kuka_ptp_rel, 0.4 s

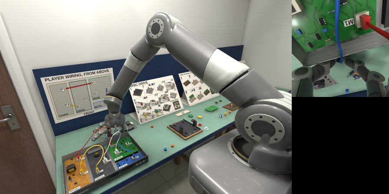R joints -13 51 13 94 -48 30 -24, 681 225 847, 29 -1 -96, 31 95 8, 22, tips 0 -24 176, 30 125 156, 0 21 178, -30 125 157. Torso joints 802. Base. Camera -64 403 1380, 82 -44 -37, -49 -87 -5

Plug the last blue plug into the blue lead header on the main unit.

PTP_REL {A1 0.01, A2 0.05, A3 0.02, A4 -0.07, A5 0.00, A6 0.05, A7 -0.05}
GRIP(11.3)
SET_thumb({thumb_x 0.0, thumb_y 4.5, thumb_z 0.5})
SET_middle({middle_x 0.0, middle_y -4.3, middle_z 0.0})
